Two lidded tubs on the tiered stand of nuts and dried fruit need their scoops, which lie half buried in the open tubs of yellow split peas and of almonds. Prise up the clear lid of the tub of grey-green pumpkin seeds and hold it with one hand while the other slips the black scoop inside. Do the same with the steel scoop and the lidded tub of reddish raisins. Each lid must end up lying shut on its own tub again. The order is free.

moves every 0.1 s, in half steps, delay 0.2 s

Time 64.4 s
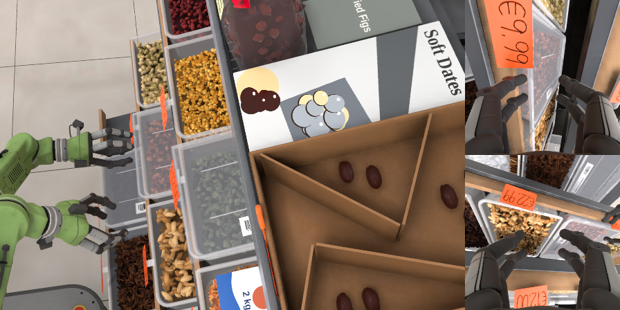C561 R452776354565571527454508588060t518462647i518538647m482538647r482462647e401744261 L449800421597515517515401503055t518536647i518465646m482465647r482535647e384746348

R508500439 L467484518499502512500
R507502442i500503500r500497500 L467484518497502511500i500497500m500497500
R508500443 L467484518497502511500r500501500
R506500444 L467486518499502512500
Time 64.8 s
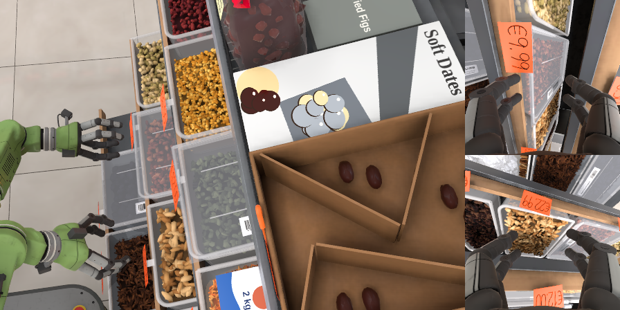C561 R453776341565571528454508588079t518453647i518547647m482548647r482453647e398743249 L442797425596524515523403504073t518545647i518455646m482455647r482545647e385744349

R505500443e480496450 L467486518499502512500
R506500444e480502454 L468486517499502510500e501490515
R504498466e486502474 L481490510498502505500
Re496500493 L495496503
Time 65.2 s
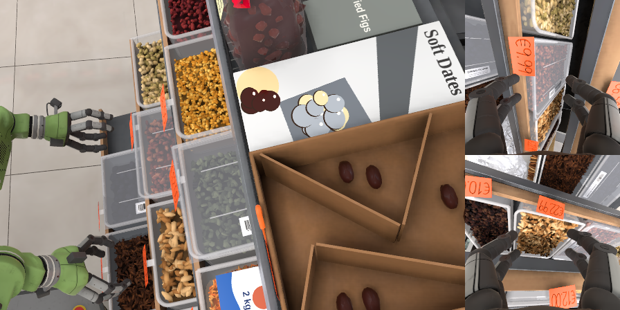C561 R455776329565571527454508588079t518452647i518548647m482548647r482452647e394742238 L435794428594532514531405504074t518545647i518455647m482455647r482546647e386742351

R500502500
hold
hold
hold
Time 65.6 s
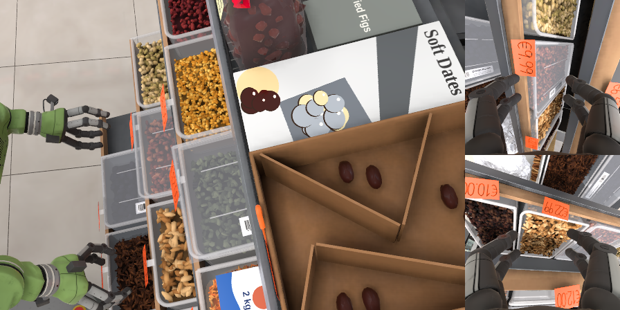C561 R455776327565571527454508588079t518452647i518548647m482548647r482452647e394742237 L434794429594532513532405505074t518545647i518455647m482455647r482546647e386742352

R500500500
hold
hold
hold
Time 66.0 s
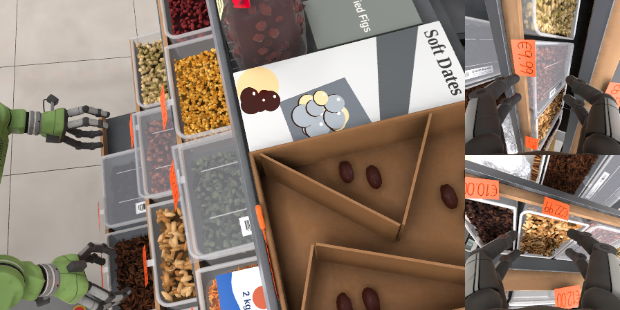C561 R455776327565571527454508588079t518452647i518548647m482548647r482452647e394742237 L434794429594532513532405504074t518545647i518455647m482455647r482546647e386742352

hold
R500500500
hold
hold
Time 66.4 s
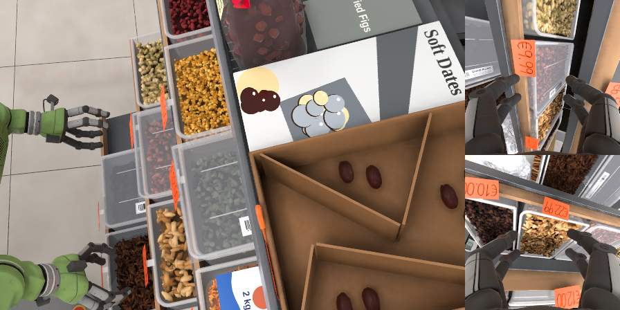C561 R455776328565571527454508588079t518452647i518548647m482548647r482452647e394742237 L434794429594532513532405504074t518545647i518455647m482455647r482546647e386742352

done
